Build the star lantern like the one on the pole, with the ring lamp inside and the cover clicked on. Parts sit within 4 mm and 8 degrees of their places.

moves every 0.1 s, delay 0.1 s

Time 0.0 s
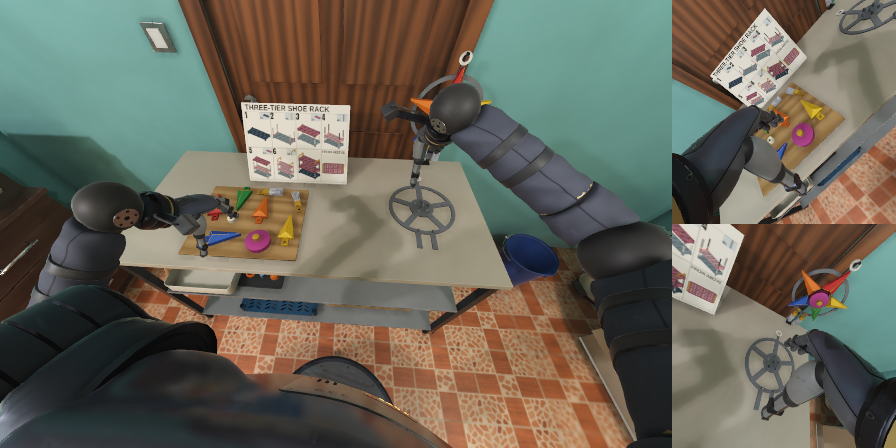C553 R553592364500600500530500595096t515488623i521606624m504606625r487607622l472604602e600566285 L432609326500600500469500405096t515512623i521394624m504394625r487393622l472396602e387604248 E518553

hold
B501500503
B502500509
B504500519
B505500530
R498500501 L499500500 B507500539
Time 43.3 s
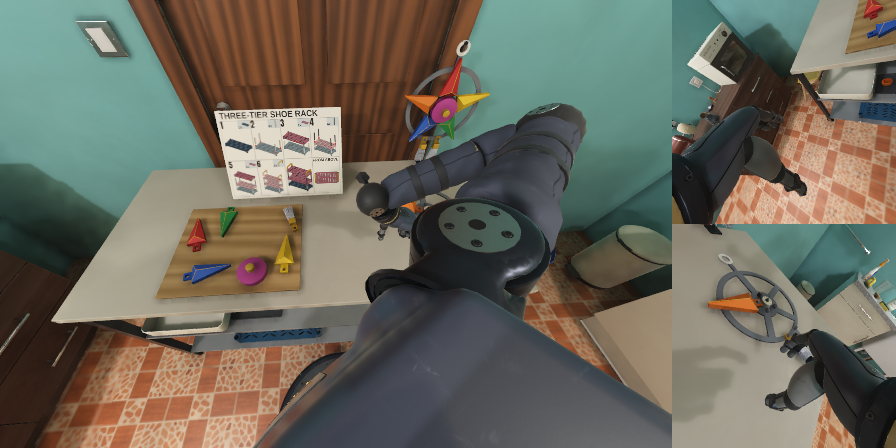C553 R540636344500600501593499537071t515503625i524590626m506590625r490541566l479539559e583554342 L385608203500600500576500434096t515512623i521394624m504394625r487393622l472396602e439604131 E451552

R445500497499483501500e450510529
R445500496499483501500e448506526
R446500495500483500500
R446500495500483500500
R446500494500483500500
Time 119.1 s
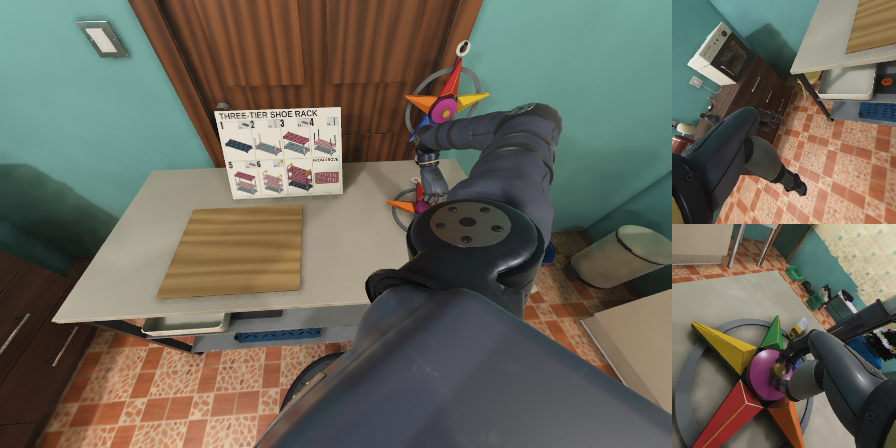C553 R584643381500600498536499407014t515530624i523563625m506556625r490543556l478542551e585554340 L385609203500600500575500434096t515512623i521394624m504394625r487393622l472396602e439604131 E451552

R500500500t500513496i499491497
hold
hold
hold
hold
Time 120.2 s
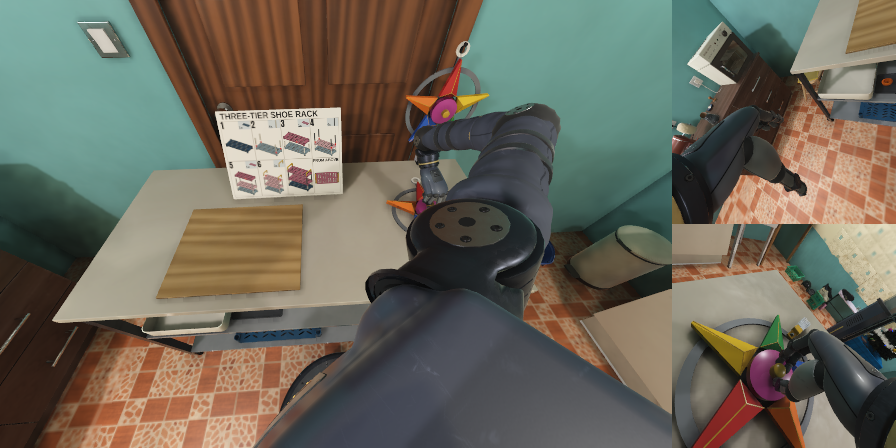C553 R584644381500600499536499407014t514530624i523562625m506556625r490543556l478542551e585554341 L386609204500600500575500434096t515512623i521394624m504394625r487393622l472396602e439605132 E451552

R500513501499500500500t502517495i499492498m500493497
R500513501
hold
hold
R500509501
R500505501
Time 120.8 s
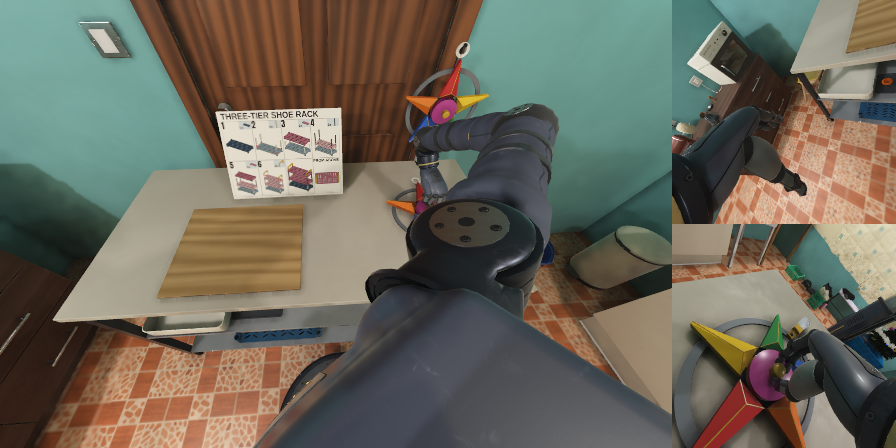C553 R584644382500600500536499407014t515530624i524562625m507556625r490543556l478542551e585554342 L386609204500600501576500434096t515512623i521394624m504394625r487393622l472396602e440605132 E451552

R500502501
R500499501
R500496500
R500495500t501513496i498493497m499493496
R500495500t501515495i498492497
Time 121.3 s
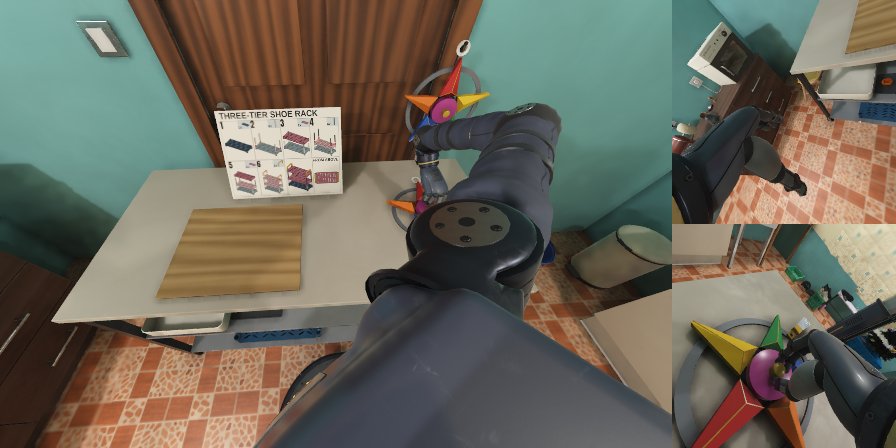C553 R584643380500600498536498407014t515531624i524563626m507556625r490543556l478542551e585554340 L385608203500600500576500434096t515512623i521394624m504394625r487393622l472396602e439604131 E451552

Rt501516495i498491497m499492496
hold
R500499499
hold
hold
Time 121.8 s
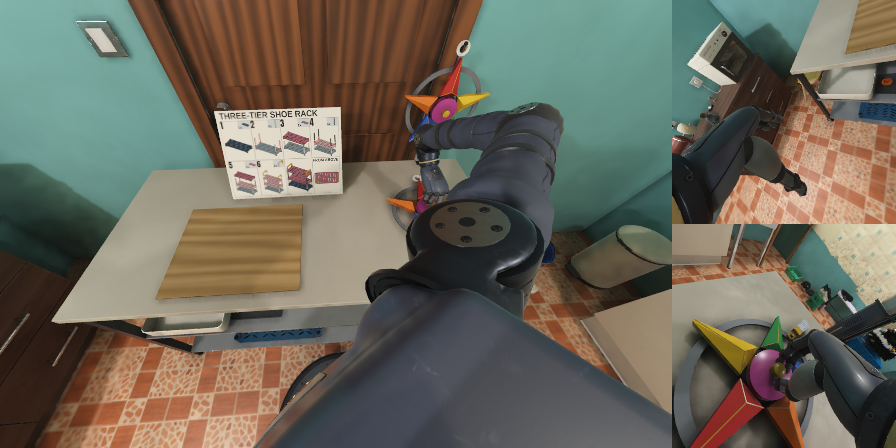C553 R584642380500600498536498407013t515531624i523563625m506556625r490543556l478542551e586553340 L385608203500600500575500434096t515512623i521394624m504394625r487393622l472396602e439604131 E451552

hold
R500500500
R500502500
hold
R500501499
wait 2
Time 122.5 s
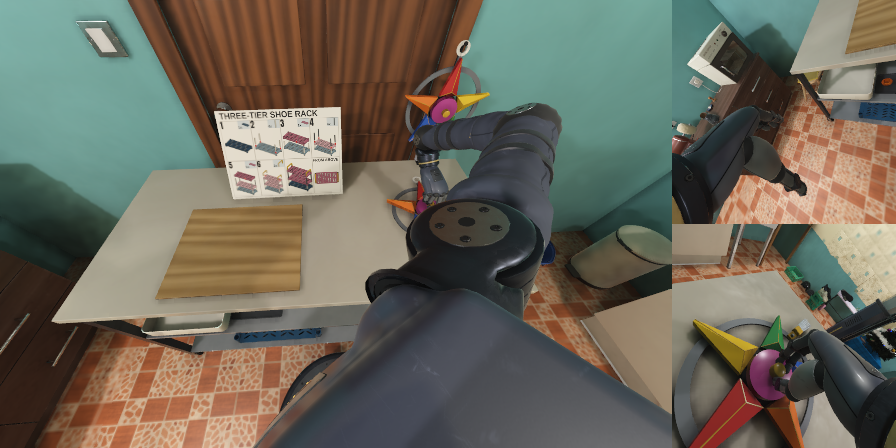C553 R584643380500600498536498407013t515531624i523563625m506556625r490543556l478542551e585554340 L385608203500600500575500434096t515512623i521394624m504394625r487393622l472396602e439604131 E451552

hold
R499500500t500508498i499495499m500496498
R499501500t500499500i500499500m500499500
Rt500498500i500501500m500502500
Rt500498500i500503500m500503500
Rt500497500i500504500m500504500
Rt500493500i500508500m500512500r500499502l500499501
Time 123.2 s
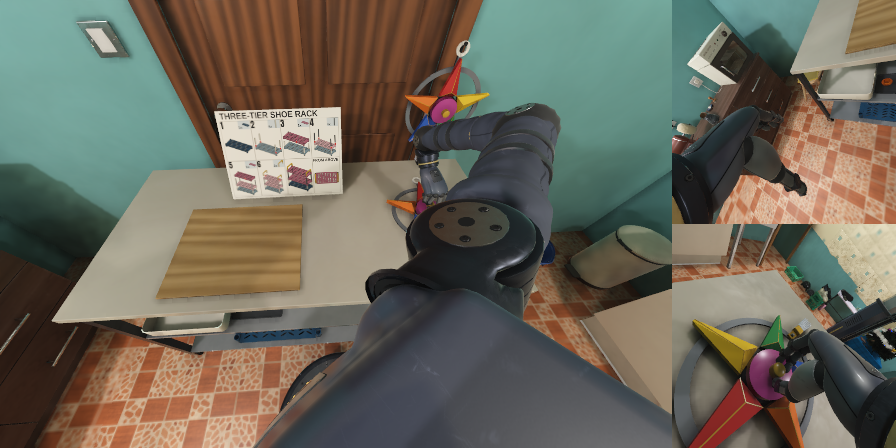C553 R584644381500600498536498407019t515528624i524566626m506559625r490543556l478542551e585554340 L385609203500600500575500434096t515512623i521394624m504394625r487393622l472396602e439604131 E451552

Rt500482500i500515500m500520500r500497503l501497503
R501498500t500481500i500515500m500521500r500498506l501498505
R501491500t500489500i500510500r500499504
R500481500t500497500r500500503l500500502
R501469498r500500502l500500502
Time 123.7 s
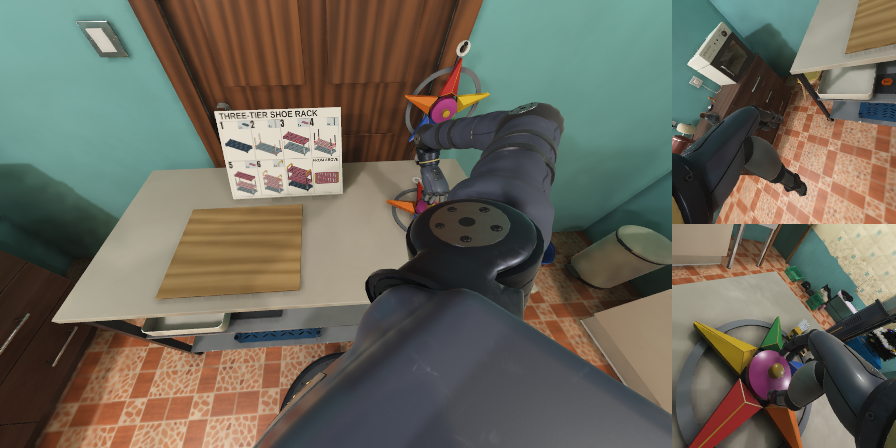C553 R584640381500600498536498407057t515510624i524583626m506582625r490540562l479539556e587553339 L385609203500600500576500434096t515512623i521394624m504394625r487393622l472396602e439604131 E451552

R504462494r500500502
R511462484r500500502
R518465474501500500500r500500502l501500502
R521471470r500500502
R520477471501500500500r500500502
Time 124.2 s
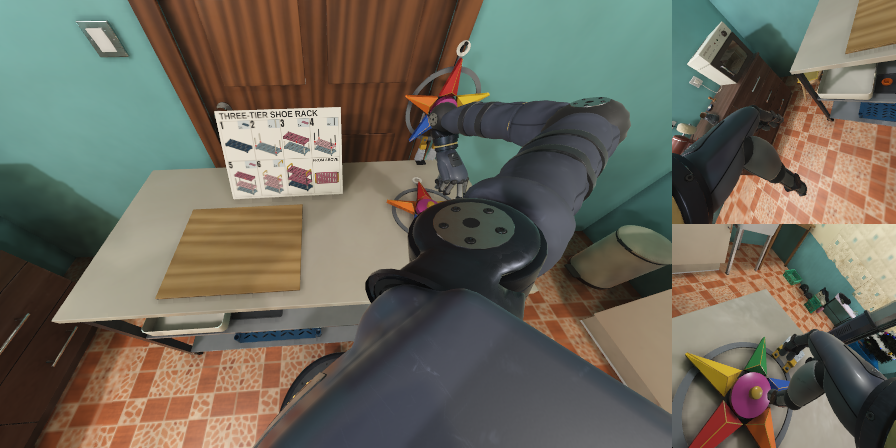C553 R590621371500600500536500407057t515511624i524583626m506583625r490540565l479539559e600545325 L385609203500600500575500434096t515512623i521394624m504394625r487393622l472396602e439604131 E451552

R516483478l500500501e514483478
R511488485e507481485
R505494492
hold
hold
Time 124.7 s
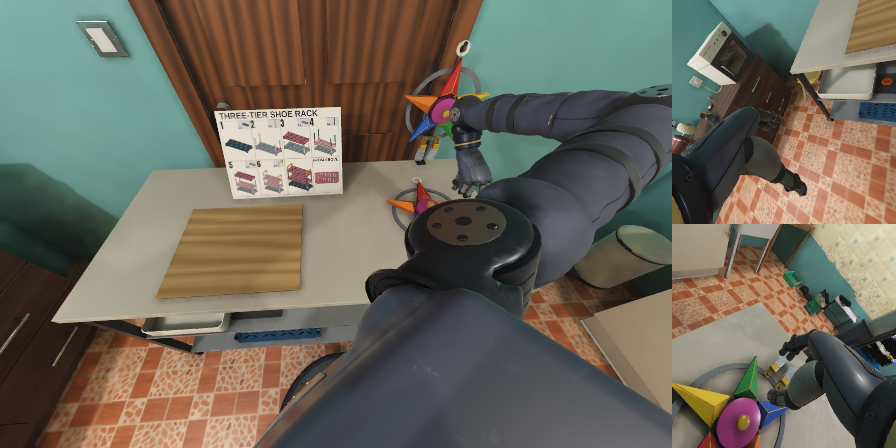C553 R595615364500600500536500407057t515511624i524583626m506583625r490540566l479539560e604538318 L385608203500600500576500434096t515512623i521394624m504394625r487393622l472396602e439604131 E451552

hold
hold
hold
hold
hold
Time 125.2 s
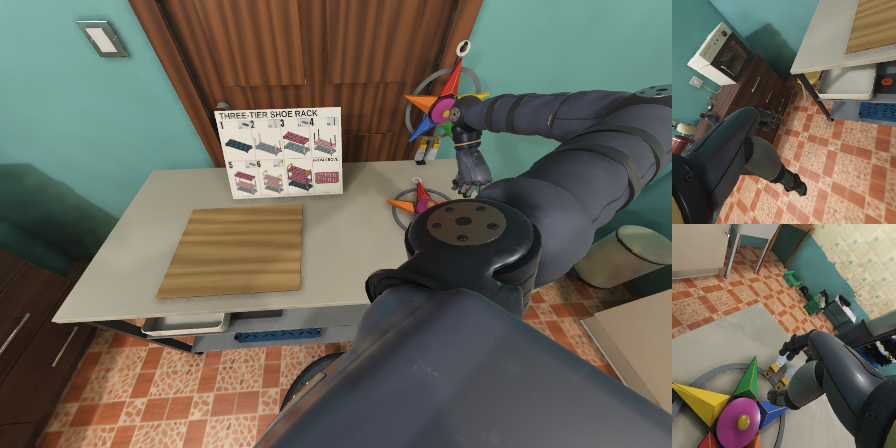C553 R595616364500600500536500407057t515511624i524583626m506583625r490540566l479539560e604538318 L385608203500600500575500434096t515512623i521394624m504394625r487393622l472396602e439604131 E451552

hold
hold
hold
hold
hold
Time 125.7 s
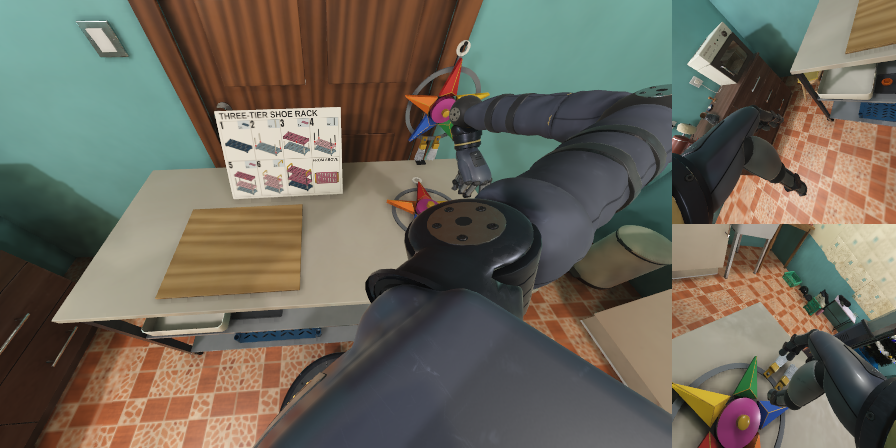C553 R595616364500600500536500407057t515511624i524583626m506583625r490540566l479539560e604539318 L385608203500600500575500434096t515512623i521394624m504394625r487393622l472396602e439604131 E451552

done
